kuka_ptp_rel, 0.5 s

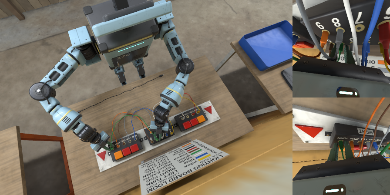R joints 114 62 -115 92 91 -28 0, 611 -356 932, 58 31 -75, -49 87 -1, 20. L joints 101 6 -95 63 59 -46 39, 678 -54 933, 57 -33 -75, 51 86 1, 20. Torso joints 460. Base. Camera 689 -137 1885, -30 13 -95, 40 91 0

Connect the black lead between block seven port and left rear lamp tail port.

R: PTP_REL {A1 7.45, A2 7.74, A3 2.14, A4 9.05, A5 -0.77, A6 -13.10, A7 -1.68}
L: PTP_REL {A1 5.88, A2 6.39, A3 1.62, A4 14.66, A5 3.92, A6 -10.90, A7 0.41}
